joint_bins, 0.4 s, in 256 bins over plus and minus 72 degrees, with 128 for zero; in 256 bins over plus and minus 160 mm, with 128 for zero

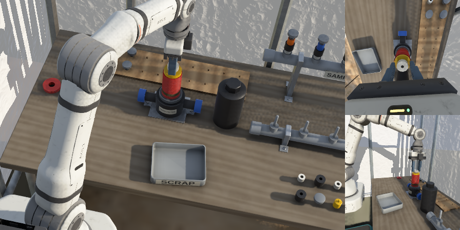R joints 20 18 93 -1 69 -115, 544 -181 190, -1 -1 -100, 100 8 -1, 40. Torso joints 371. Camera -530 -320 1354, 61 7 -79, 19 -98 6

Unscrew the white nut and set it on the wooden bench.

128 128 128 128 128 208 92 128
